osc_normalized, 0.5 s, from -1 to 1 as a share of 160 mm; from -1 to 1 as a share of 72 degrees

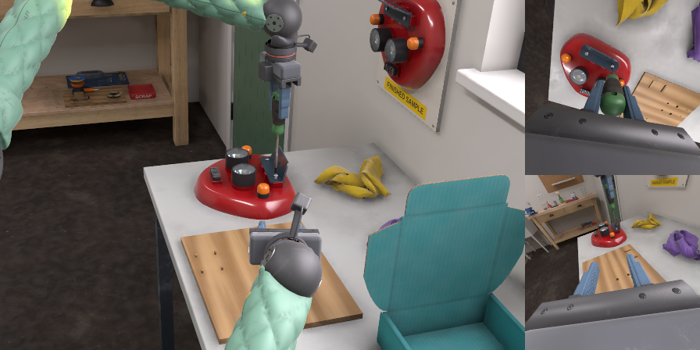R 668 209 963, -16 95 -26, 99 16 -1, 50. L 621 638 1004, 2 2 -100, 54 -84 0, 32. Camera 741 -808 1608, -9 88 -47, 99 12 4

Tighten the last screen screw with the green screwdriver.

[0.000, 0.000, 0.000, 0.000, 0.000, 0.000, 0.09, -0.006, -0.003, 0.005, -0.005, -0.001, 0.771, 1.00]
